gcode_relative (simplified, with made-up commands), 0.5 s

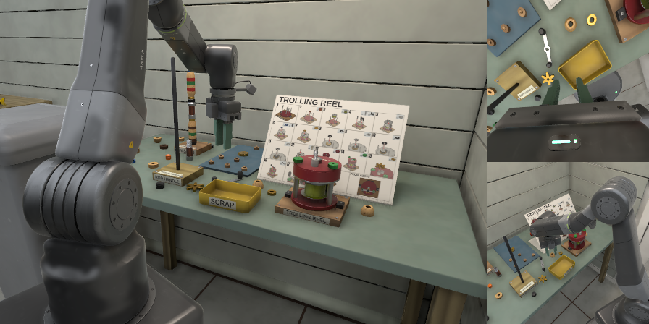R 517 190 158, 0 0 -100, -22 -98 0, 32. Base. Camera -113 -454 417, 70 63 -33, 67 -74 2

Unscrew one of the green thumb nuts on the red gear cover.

G91 G1 X30.9 Y-88.2 Z27.2 A0.1 B0.0 C-58.6 S32.3
